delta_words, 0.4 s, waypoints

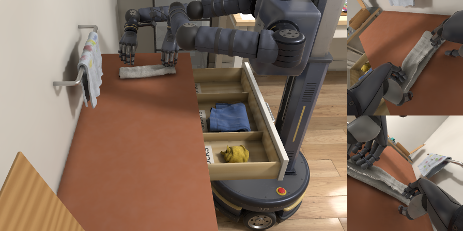R -190 768 1332, -6 92 -38, -1 -38 -93, 26, tips 15 27 124, 21 67 125, 4 67 125, -13 68 122, -27 69 109. L -29 760 1332, -2 98 21, 24 -20 95, 36, tips 15 -22 124, 21 -72 125, 4 -72 125, -12 -72 122, -28 -74 109. Base. Camera 1550, 0 63 77, 100 0 0

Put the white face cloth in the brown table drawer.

R right 4 down 2 away 10 tipaway 1 cw 1 close 1t500500500i500500500m500500500r500500500l500500500 L left 3 up 1 away 13 tipaway 4 tipright 1t500500500i500500500m499500500r500500500l500500500 B500500500
